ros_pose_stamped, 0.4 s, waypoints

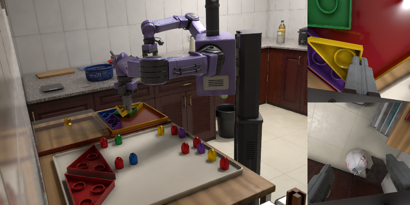R 401 -245 200, 0 0 -100, 36 93 0, 94. L 444 186 86, -1 0 -100, -96 27 1, 2. Base. Camera 94 1388 502, 18 -93 -31, -98 -16 -8
right_pose: {position: {x: 0.4005, y: -0.2455, z: 0.2001}, orientation: {x: 0.185, y: 0.983, z: 0.001, w: 0.001}}
right_gripper: {position: 0.0940}
left_pose: {position: {x: 0.4443, y: 0.1855, z: 0.0859}, orientation: {x: 0.604, y: -0.797, z: -0.002, w: 0.003}}
left_gripper: {position: 0.0020}
base: {forward: 0.0000, left: 0.0000, turn_left: 0.000}

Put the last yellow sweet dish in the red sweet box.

right_pose: {position: {x: 0.4002, y: -0.2453, z: 0.2000}, orientation: {x: 0.185, y: 0.983, z: 0.001, w: 0.000}}
left_pose: {position: {x: 0.4570, y: 0.1637, z: 0.0697}, orientation: {x: 0.643, y: -0.766, z: 0.002, w: -0.001}}
left_gripper: {position: 0.0003}
base: {forward: -0.0001, left: 0.0000, turn_left: 0.000}
